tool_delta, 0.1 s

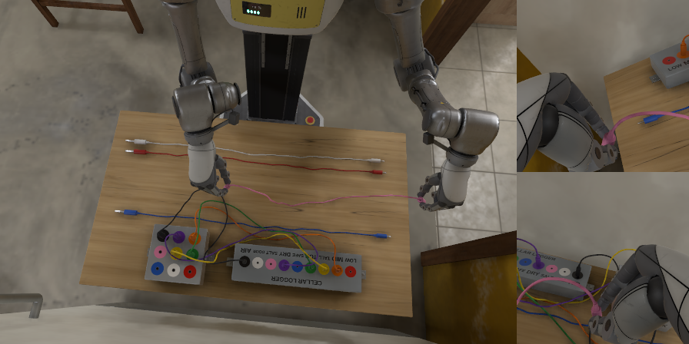R -90 863 248, 34 93 -11, -25 -2 -97, 1, tips 17 39 134, 17 63 135, 7 48 69, -11 45 62. L 425 910 222, -17 98 -2, -7 0 100, 3, tips 16 -37 134, 17 -64 135, 7 -48 70, -11 -46 62. Base. Camera 1045, -1 95 31, 100 1 0

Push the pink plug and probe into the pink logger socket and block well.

R525506502500518502499t500506498i501494498m500500500r500500500 L500500500500500500497t501494499i500505499m500500500r500500500 B500500500
